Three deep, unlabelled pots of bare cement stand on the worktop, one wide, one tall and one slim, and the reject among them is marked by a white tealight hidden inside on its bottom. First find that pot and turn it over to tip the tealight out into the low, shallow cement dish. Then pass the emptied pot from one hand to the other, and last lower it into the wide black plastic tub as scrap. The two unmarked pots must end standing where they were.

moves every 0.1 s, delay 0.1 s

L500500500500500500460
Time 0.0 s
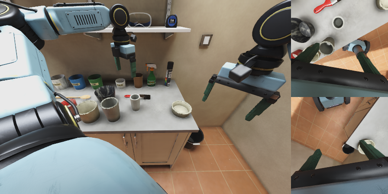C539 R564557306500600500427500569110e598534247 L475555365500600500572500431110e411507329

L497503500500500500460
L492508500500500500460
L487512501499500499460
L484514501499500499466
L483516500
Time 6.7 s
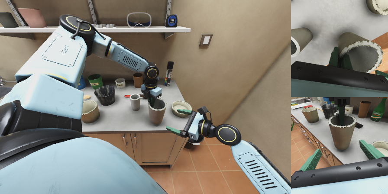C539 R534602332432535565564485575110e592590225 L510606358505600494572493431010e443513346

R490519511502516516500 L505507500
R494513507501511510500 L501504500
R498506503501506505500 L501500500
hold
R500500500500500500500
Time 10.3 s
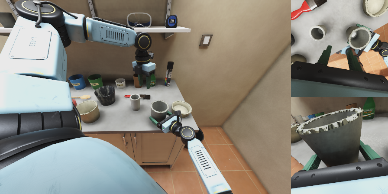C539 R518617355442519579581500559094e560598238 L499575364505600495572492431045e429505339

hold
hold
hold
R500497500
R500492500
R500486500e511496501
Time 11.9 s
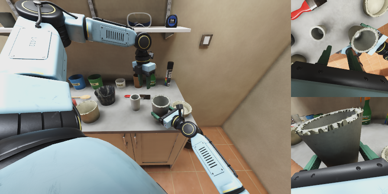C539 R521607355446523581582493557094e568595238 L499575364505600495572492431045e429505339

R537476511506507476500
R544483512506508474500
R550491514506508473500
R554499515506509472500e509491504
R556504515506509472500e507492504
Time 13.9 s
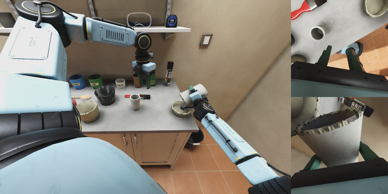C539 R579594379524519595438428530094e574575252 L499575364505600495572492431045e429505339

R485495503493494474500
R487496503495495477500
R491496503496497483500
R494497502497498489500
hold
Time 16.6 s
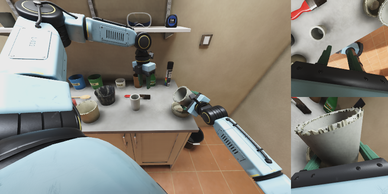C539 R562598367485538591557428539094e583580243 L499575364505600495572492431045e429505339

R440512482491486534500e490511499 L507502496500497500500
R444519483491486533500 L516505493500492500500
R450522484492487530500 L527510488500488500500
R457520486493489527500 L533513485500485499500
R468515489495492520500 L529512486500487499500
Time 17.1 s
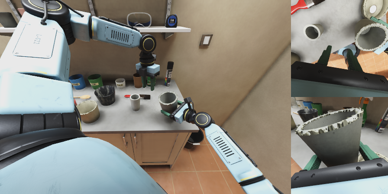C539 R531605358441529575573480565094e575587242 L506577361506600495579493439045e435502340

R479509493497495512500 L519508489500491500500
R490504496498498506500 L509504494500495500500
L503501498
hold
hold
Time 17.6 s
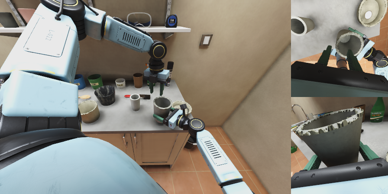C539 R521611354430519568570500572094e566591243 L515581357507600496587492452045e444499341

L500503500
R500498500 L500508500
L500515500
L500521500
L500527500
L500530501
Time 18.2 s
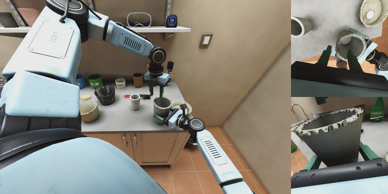C539 R521610354430520568570500572094e566591243 L515587357507600496587492452045e446501342

L500528501
L500524501
L500516500
L500509500501500499460
L500504500501500499460
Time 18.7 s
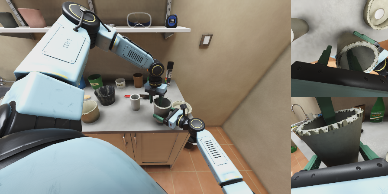C539 R521610354430520568570500572094e566591243 L515601357507600496587492452045e450506345

L500502499500500500460
L500501499500500500469
L500500499500500500500
hold
hold
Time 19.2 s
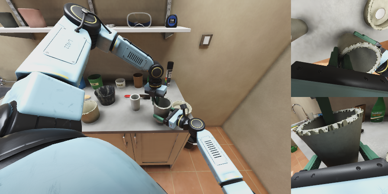C539 R521611354429520567569500573094e566591243 L515602357507600496587492451011e450507345

hold
hold
R500500500500501500516
hold
R501502499500501500500
R501502499
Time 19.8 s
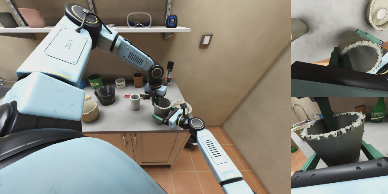C539 R521610355429519568569500573110e566591243 L515603357506600497587493452010e451507345

R503501497
R506500494
R513498487 L500493500
R520494480 L500486500
R526491473 L497476502
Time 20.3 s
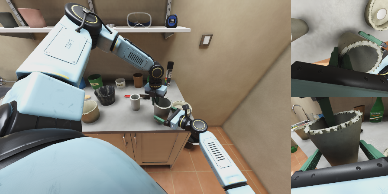C539 R524610352429519568569500572110e569593240 L515602357506600497587493452010e451506345

R528487469 L491465506
R525482468e533502469 L481461514
R520476468 L471462522
R515473471 L463465529
R510472474 L460467532
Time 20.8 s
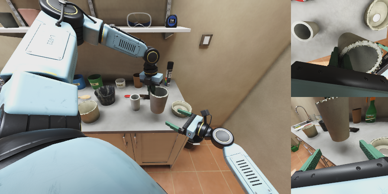C539 R538601336430520568570500572110e586595224 L507586363506600497587493451010e438503341

R506475479 L458470533500499499500
R504482486 L457472533
R502490492 L456476534
R501496497 L455482534
L452489532
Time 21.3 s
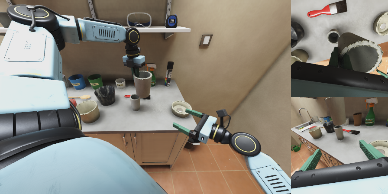C539 R542590326430520568570500572110e595592216 L484571381506600497587493452010e422508337

L448494528
L444497521
L441497515500499500500
L439498511
L439498509
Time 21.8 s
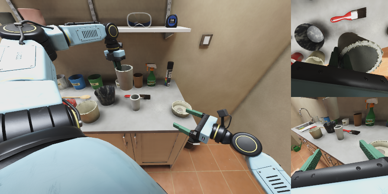C539 R542590326429519568569500572110e595592216 L455569394506600497588493452010e411517334

L440500509
L442503510
L448508511
L457513513
L468514513500499500500
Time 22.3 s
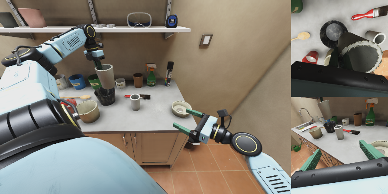C539 R542590326429520568569500572110e595592216 L424571400506600497588493452010e405532331

L480510511
L490505507
L497500503
hold
L500497498500500499500
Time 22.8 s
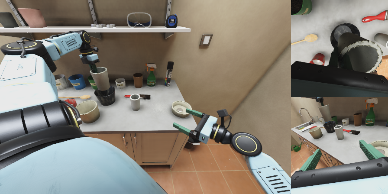C539 R542590326429519568569500572110e595592216 L414578405506600497588494453010e407526332

L500497498
hold
L501501499499500498500
L501508499
L501519499
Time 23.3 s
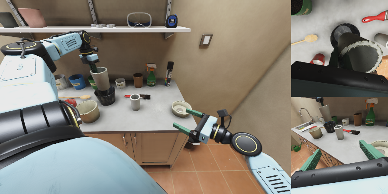C539 R542590326429519568569500572110e595592216 L414578405506600497588493453010e407527332

L501532499499501499500
L501541499
L502544500499501498500
L502539500
L502530500
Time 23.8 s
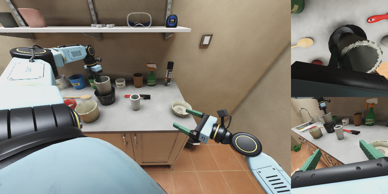C539 R542590326429520568569500572110e595592216 L415598405507600496587492452010e408531334

L502519500
L501510499
L501503499
hold
hold
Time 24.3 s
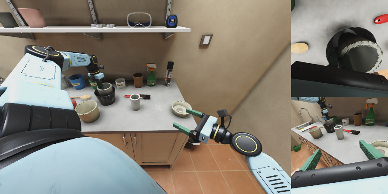C539 R542590326429519568569500572110e595592216 L415609405507600496587492452010e411531336

hold
hold
hold
L501497498
hold
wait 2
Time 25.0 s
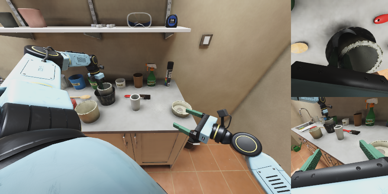C539 R542590326429519568569500572110e595592216 L415609405507600496587492452010e411531336

L500498499500500500522
L500497499
L500492499
L499488499
L498478498
L498469496
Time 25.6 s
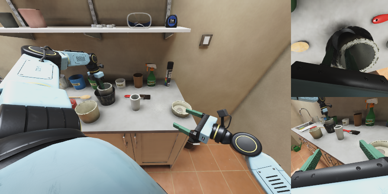C539 R542590326429519568569500572110e595592216 L415605405507600496587492452032e410531335

L501469491499500500500
L503475487e487535490
L503478486499500500540e491533490
L504478479499500500540e492531489
L508477470499500500540e491531485
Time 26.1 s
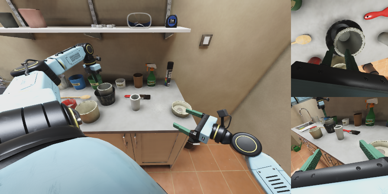C539 R542590326429519568569500572110e595592216 L416590401508600496587491452032e403543330

L508480470500500501540e491522486
L505486478500500501540e492509489
L503493487499500500536e495502494
L502498495
hold
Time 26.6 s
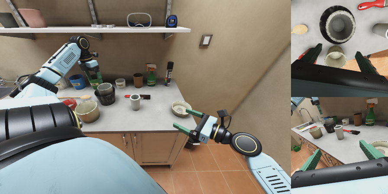C539 R542590326429519568569500572110e595593216 L419581389507600497588492452103e399553324

hold
hold
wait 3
L500500501
hold
hold
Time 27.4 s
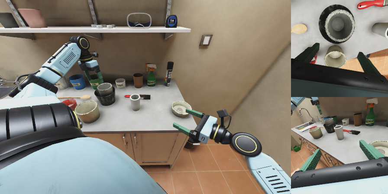C539 R542590326429519568569500572110e595593216 L419581389508600496587491452110e399553324

hold
hold
hold
hold
hold
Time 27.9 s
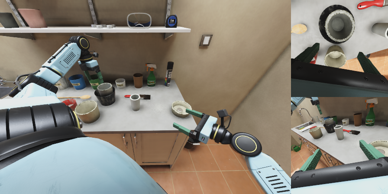C539 R542590326429519568569500572110e595593216 L419581389508600496587491452110e399553324

hold
hold
hold
hold
hold
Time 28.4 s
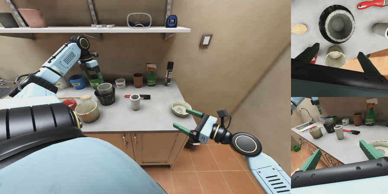C539 R542590326429519568569500572110e595593216 L419581389508600496587491452110e399553324

done
